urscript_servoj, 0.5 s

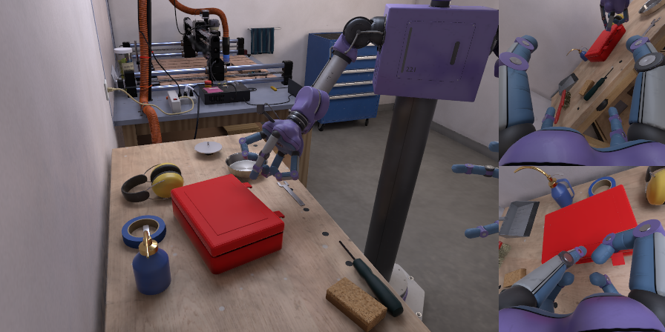R joints 10 27 114 24 -96 -130, 661 -490 140, 67 -45 -59, -64 5 -77, 15, tips 0 0 179, 34 0 132, 0 34 132, -34 0 132. L joints 34 4 72 115 -95 46, 729 38 211, 23 -97 -7, -97 -23 0, 195, tips 0 110 179, 110 0 179, 0 -110 179, -110 0 179. Camera 1499 -291 624, -85 -22 -47, -25 97 1
servoj([0.1793, 0.4746, 1.9850, 0.4203, -1.6743, -2.2755]) # right
rq_move(236) # right
set_thumb([0.000, 0.000, 0.179]) # right
set_index([0.034, 0.000, 0.132]) # right
set_middle([0.000, 0.034, 0.132]) # right
set_ring([-0.034, 0.000, 0.132]) # right
servoj([0.5994, 0.0736, 1.2592, 2.0078, -1.6644, 0.8104]) # left
rq_move(0) # left
set_thumb([0.000, 0.110, 0.179]) # left
set_index([0.110, 0.000, 0.179]) # left
set_middle([0.000, -0.110, 0.179]) # left
set_ring([-0.110, 0.000, 0.179]) # left

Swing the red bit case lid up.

servoj([0.2101, 0.3462, 1.9895, 0.3267, -1.6658, -2.0520]) # right
rq_move(235) # right
servoj([0.5983, 0.0752, 1.2605, 2.0098, -1.6652, 0.8111]) # left
